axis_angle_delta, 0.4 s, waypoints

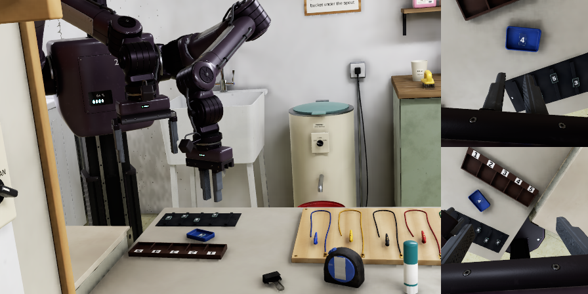R 531 -6 234, 0 0 -100, 0 -100 0, 110. L 503 145 94, 0 -1 -100, -86 -50 0, 23. Camera 1780 -293 542, -91 33 -24, 36 93 -8

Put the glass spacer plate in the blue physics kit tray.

right position: 0.1 -0.1 0.0; rotation: 0.66 -0.71 -0.24 0.1
left position: 0.0 0.3 0.1; rotation: 0.75 0.65 0.10 0.3
